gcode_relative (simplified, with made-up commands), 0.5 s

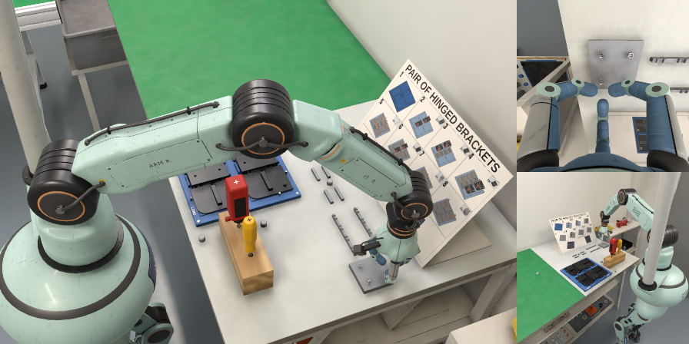R 585 -209 843, 0 0 -100, 51 86 0, 18, tips 0 -17 133, 15 9 132, -15 9 133. Base. Camera 72 -754 1927, 24 63 -74, 93 -36 -1

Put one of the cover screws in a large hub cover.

G91 G1 X-0.8 Y-1.4 Z-9.9 A0.0 B0.0 C0.0 S18.6
